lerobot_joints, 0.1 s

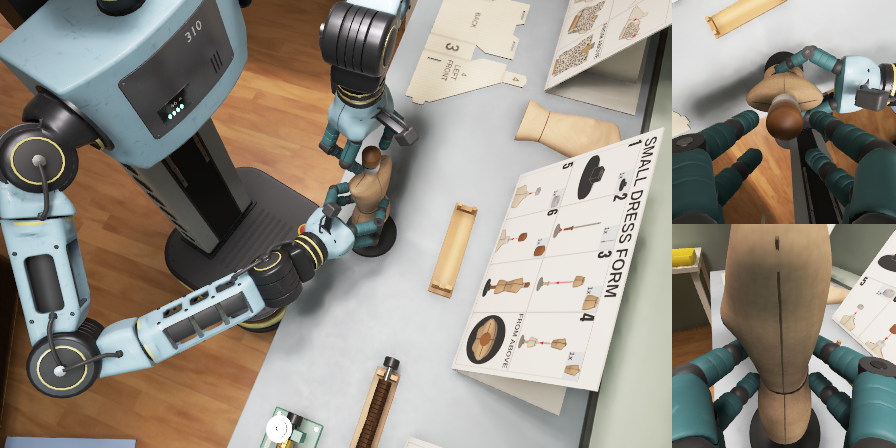R joints 42 47 -68 114 -75 26 -143, 418 45 152, 14 94 -30, 99 -15 0, 37, tips 18 -28 131, 19 25 131, -19 28 131, -19 -28 131. L joints 113 29 -90 105 -68 95 -24, 400 55 303, 0 0 -100, -19 -98 0, 39, tips 19 28 131, 19 -28 131, -19 -27 131, -19 27 131. Torso joints 656. Base. Camera 625 -276 961, -26 29 -92, 82 57 -6
{"right_j1.pos": 42.1, "right_j2.pos": 46.6, "right_j3.pos": -67.6, "right_j4.pos": 113.9, "right_j5.pos": -74.7, "right_j6.pos": 25.8, "right_j7.pos": -143.0, "right_grip.pos": 33, "right_thumb_x.pos": 18.4, "right_thumb_y.pos": -28.3, "right_thumb_z.pos": 130.7, "right_index_x.pos": 18.6, "right_index_y.pos": 24.5, "right_index_z.pos": 131.1, "right_middle_x.pos": -18.6, "right_middle_y.pos": 28.2, "right_middle_z.pos": 131.0, "right_ring_x.pos": -18.6, "right_ring_y.pos": -27.7, "right_ring_z.pos": 131.1, "left_j1.pos": 113.3, "left_j2.pos": 28.8, "left_j3.pos": -90.1, "left_j4.pos": 104.9, "left_j5.pos": -67.6, "left_j6.pos": 95.2, "left_j7.pos": -24.2, "left_grip.pos": 35, "left_thumb_x.pos": 18.7, "left_thumb_y.pos": 27.9, "left_thumb_z.pos": 131.0, "left_index_x.pos": 18.6, "left_index_y.pos": -27.8, "left_index_z.pos": 131.1, "left_middle_x.pos": -18.6, "left_middle_y.pos": -26.9, "left_middle_z.pos": 130.7, "left_ring_x.pos": -18.6, "left_ring_y.pos": 27.3, "left_ring_z.pos": 131.0, "t1.pos": 656.3, "forward.pos": 0.0, "left.pos": 0.0, "turn_left.pos": 0.0}

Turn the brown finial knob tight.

{"right_j1.pos": 42.1, "right_j2.pos": 46.6, "right_j3.pos": -67.6, "right_j4.pos": 113.9, "right_j5.pos": -74.7, "right_j6.pos": 25.8, "right_j7.pos": -143.0, "right_grip.pos": 19, "right_thumb_x.pos": 18.4, "right_thumb_y.pos": -18.2, "right_thumb_z.pos": 128.6, "right_index_x.pos": 18.6, "right_index_y.pos": 7.5, "right_index_z.pos": 125.4, "right_middle_x.pos": -18.6, "right_middle_y.pos": 12.4, "right_middle_z.pos": 127.2, "right_ring_x.pos": -18.6, "right_ring_y.pos": -11.4, "right_ring_z.pos": 126.5, "left_j1.pos": 116.6, "left_j2.pos": 26.7, "left_j3.pos": -93.6, "left_j4.pos": 103.3, "left_j5.pos": -65.2, "left_j6.pos": 92.7, "left_j7.pos": 8.2, "left_grip.pos": 35, "left_thumb_x.pos": 18.7, "left_thumb_y.pos": 28.2, "left_thumb_z.pos": 131.1, "left_index_x.pos": 18.6, "left_index_y.pos": -28.2, "left_index_z.pos": 131.4, "left_middle_x.pos": -18.6, "left_middle_y.pos": -26.3, "left_middle_z.pos": 130.6, "left_ring_x.pos": -18.6, "left_ring_y.pos": 27.3, "left_ring_z.pos": 131.0, "t1.pos": 656.2, "forward.pos": -0.1, "left.pos": 0.0, "turn_left.pos": 0.0}
